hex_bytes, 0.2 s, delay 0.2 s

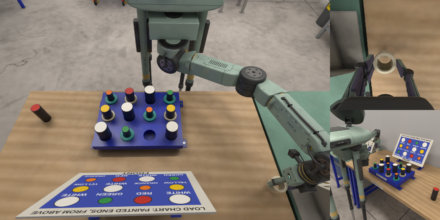R 451 693 130, 0 100 -1, -100 0 -2, 57. Base. Camera 770, 3 84 54, 100 -3 0

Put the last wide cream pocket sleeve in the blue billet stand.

79EA0671E80080080099F800800800
